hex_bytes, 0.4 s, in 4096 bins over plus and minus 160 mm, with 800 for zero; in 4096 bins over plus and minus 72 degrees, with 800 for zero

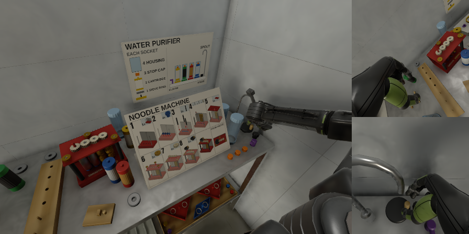R 390 506 571, -7 86 50, 99 0 13, 31, tips 15 24 125, 23 69 126, 6 70 125, -10 40 66, -21 39 59. L -419 227 145, 0 100 1, 31 1 -95, 26, tips 15 -19 124, 15 -75 126, 6 -44 74, -10 -40 66, -21 -39 60. Base. Head -28 39. Camera 1406, 0 63 77, 100 0 0

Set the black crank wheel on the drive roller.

7868088F5800800800AE98008008008008008008008008008008008008008008008007FB802800800800BAF800800800800800800800800800800800800800800800800800800800800
